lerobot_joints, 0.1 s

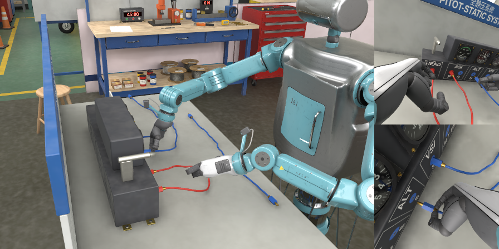R joints 63 31 -58 77 53 -77 142, 623 -181 44, 39 65 -65, 0 -71 -71, 0, tips 17 34 107, 19 53 108, 6 44 64. L joints 42 38 -49 109 32 -42 89, 542 60 116, 15 -81 -57, -98 -18 0, 24, tips 17 -20 106, 16 -74 107, 6 -43 75. Torso joints 327. Base. Camera 905 888 710, -33 -84 -44, -93 35 2
{"right_j1.pos": 63.2, "right_j2.pos": 31.2, "right_j3.pos": -58.4, "right_j4.pos": 77.1, "right_j5.pos": 53.3, "right_j6.pos": -77.3, "right_j7.pos": 142.4, "right_grip.pos": 0, "right_thumb_x.pos": 17.3, "right_thumb_y.pos": 34.0, "right_thumb_z.pos": 106.8, "right_index_x.pos": 18.8, "right_index_y.pos": 53.2, "right_index_z.pos": 108.4, "right_middle_x.pos": 6.2, "right_middle_y.pos": 44.5, "right_middle_z.pos": 64.1, "left_j1.pos": 42.1, "left_j2.pos": 38.1, "left_j3.pos": -49.4, "left_j4.pos": 109.4, "left_j5.pos": 32.2, "left_j6.pos": -42.0, "left_j7.pos": 89.0, "left_grip.pos": 25, "left_thumb_x.pos": 16.6, "left_thumb_y.pos": -19.9, "left_thumb_z.pos": 106.4, "left_index_x.pos": 16.4, "left_index_y.pos": -74.2, "left_index_z.pos": 107.5, "left_middle_x.pos": 6.4, "left_middle_y.pos": -43.3, "left_middle_z.pos": 74.5, "t1.pos": 327.3, "forward.pos": 0.0, "left.pos": 0.0, "turn_left.pos": 0.0}

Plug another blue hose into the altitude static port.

{"right_j1.pos": 63.7, "right_j2.pos": 30.6, "right_j3.pos": -58.6, "right_j4.pos": 75.8, "right_j5.pos": 53.3, "right_j6.pos": -77.1, "right_j7.pos": 141.8, "right_grip.pos": 0, "right_thumb_x.pos": 18.1, "right_thumb_y.pos": 38.2, "right_thumb_z.pos": 104.5, "right_index_x.pos": 20.5, "right_index_y.pos": 47.6, "right_index_z.pos": 105.4, "right_middle_x.pos": 6.1, "right_middle_y.pos": 44.6, "right_middle_z.pos": 64.1, "left_j1.pos": 42.2, "left_j2.pos": 38.2, "left_j3.pos": -49.4, "left_j4.pos": 109.3, "left_j5.pos": 32.4, "left_j6.pos": -41.9, "left_j7.pos": 88.8, "left_grip.pos": 25, "left_thumb_x.pos": 15.8, "left_thumb_y.pos": -19.4, "left_thumb_z.pos": 106.1, "left_index_x.pos": 16.0, "left_index_y.pos": -74.8, "left_index_z.pos": 106.9, "left_middle_x.pos": 6.3, "left_middle_y.pos": -43.2, "left_middle_z.pos": 74.4, "t1.pos": 327.3, "forward.pos": 0.2, "left.pos": 0.0, "turn_left.pos": 0.0}
